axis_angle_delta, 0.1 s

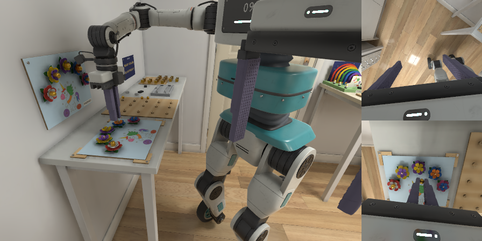R 472 -257 76, -1 -1 -100, -71 -70 1, 13. L 385 275 217, 0 0 -100, 0 -100 0, 128. Base. Camera 586 353 352, -49 -75 -45, -84 54 2

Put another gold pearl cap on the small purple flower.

right position: 3.8 3.0 -0.5; rotation: 0.47 -0.48 -0.74 1.0; gripper: 0.7
left position: 0.0 0.0 0.0; rotation: -0.88 0.48 0.01 0.1
base: 0.0 0.0 0.0
